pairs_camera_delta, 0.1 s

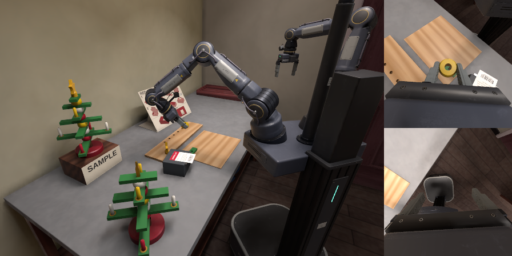R 574 -331 1254, 1 89 45, 96 -14 24, 110. L -40 -20 1078, 67 58 47, 23 44 -87, 38. Base. Camera 656, -1 -89 -45

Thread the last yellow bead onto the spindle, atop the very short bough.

R: position x=+0 y=+0 z=+0 | L: position x=-13 y=+9 z=-58 rotation rx=+0.1 ry=+9.2 rz=+4.0 grip=-10 | base forward=+0 left=+0 turn_left=+0.0
